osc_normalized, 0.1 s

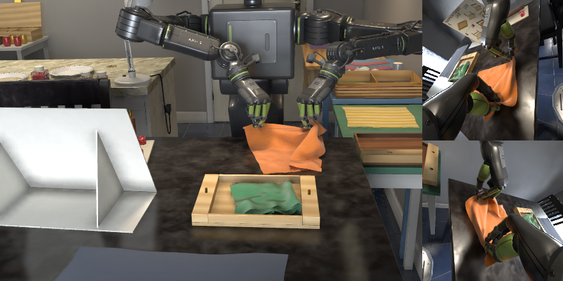R 370 38 978, 0 0 -100, 65 76 1, 0, tips 18 34 123, 24 47 125, 5 40 121, -10 43 56, -22 42 51. L 373 183 980, 1 0 -100, -67 74 -1, 0, tips 14 -33 127, 24 -45 124, 7 -47 126, -10 -43 56, -22 -42 51. Base. Camera 1834 127 1482, -92 -15 -35, -14 99 -4

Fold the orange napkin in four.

[-0.052, -0.002, -0.053, -0.001, -0.002, 0.023, 1.00, 0.000, 0.000, 0.000, 0.000, 0.000, 0.000, 0.000, 0.000, 0.000, 0.000, 0.000, 0.000, 0.000, 0.000, 0.000, -0.051, -0.002, -0.054, -0.001, 0.001, -0.022, 1.00, 0.000, 0.000, 0.000, 0.000, 0.000, 0.000, 0.000, 0.000, 0.000, 0.000, 0.000, 0.000, 0.000, 0.000, 0.000, 0.000, 0.000, 0.000]
